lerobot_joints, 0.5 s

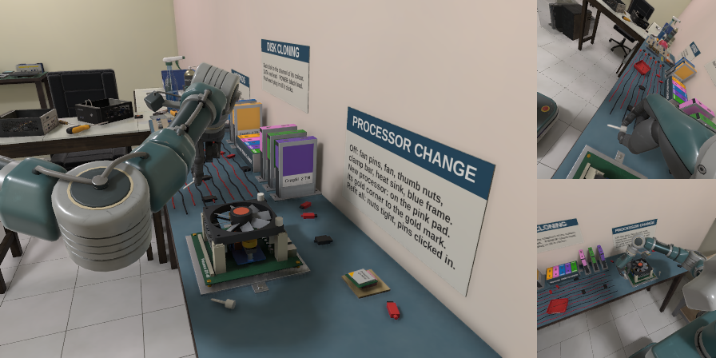R joints 72 34 -63 94 97 -81 -29, 510 -8 119, -9 -5 -99, 5 100 -5, 2, tips 15 34 124, 16 58 125, 7 45 64, -10 42 57, -22 42 51. Torso joints 607. Base. Camera 371 -773 429, 34 86 -38, 93 -37 -1
{"j1.pos": 72.2, "j2.pos": 33.9, "j3.pos": -62.8, "j4.pos": 94.4, "j5.pos": 97.1, "j6.pos": -80.5, "j7.pos": -29.2, "grip.pos": 2, "thumb_x.pos": 15.0, "thumb_y.pos": 33.9, "thumb_z.pos": 123.9, "index_x.pos": 16.1, "index_y.pos": 57.8, "index_z.pos": 125.4, "middle_x.pos": 6.7, "middle_y.pos": 44.7, "middle_z.pos": 63.9, "ring_x.pos": -9.8, "ring_y.pos": 42.5, "ring_z.pos": 56.6, "little_x.pos": -22.0, "little_y.pos": 41.6, "little_z.pos": 51.4, "t1.pos": 606.6, "forward.pos": 0.0, "left.pos": 0.0, "turn_left.pos": 0.0}

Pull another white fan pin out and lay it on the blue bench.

{"j1.pos": 67.5, "j2.pos": 21.8, "j3.pos": -65.6, "j4.pos": 65.0, "j5.pos": 111.7, "j6.pos": -92.1, "j7.pos": -40.5, "grip.pos": 0, "thumb_x.pos": 16.9, "thumb_y.pos": 48.1, "thumb_z.pos": 119.1, "index_x.pos": 18.9, "index_y.pos": 43.4, "index_z.pos": 119.4, "middle_x.pos": 6.6, "middle_y.pos": 44.8, "middle_z.pos": 63.4, "ring_x.pos": -9.8, "ring_y.pos": 43.3, "ring_z.pos": 55.6, "little_x.pos": -21.7, "little_y.pos": 41.5, "little_z.pos": 51.4, "t1.pos": 606.8, "forward.pos": -0.1, "left.pos": 0.0, "turn_left.pos": 0.0}
